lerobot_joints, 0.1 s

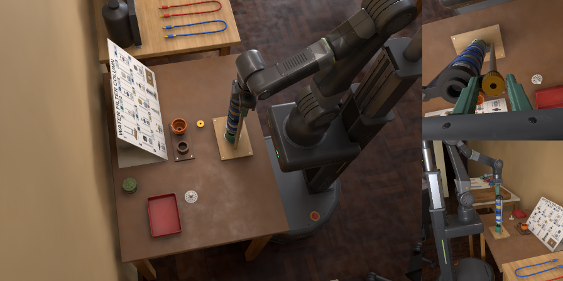R joints -9 -3 115 0 68 18, 311 -24 339, 0 0 -100, 15 99 0, 38. Torso joints 458. Base. Camera 579 608 1499, -11 -42 -90, -98 19 3
{"j1.pos": -9.3, "j2.pos": -2.7, "j3.pos": 115.0, "j4.pos": 0.3, "j5.pos": 67.7, "j6.pos": 17.7, "grip.pos": 34, "t1.pos": 457.7, "forward.pos": 0.0, "left.pos": 0.0, "turn_left.pos": 0.0}

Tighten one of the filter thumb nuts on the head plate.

{"j1.pos": -9.3, "j2.pos": -2.7, "j3.pos": 114.9, "j4.pos": 0.3, "j5.pos": 67.7, "j6.pos": 17.9, "grip.pos": 18, "t1.pos": 457.7, "forward.pos": -0.2, "left.pos": 0.1, "turn_left.pos": 0.0}
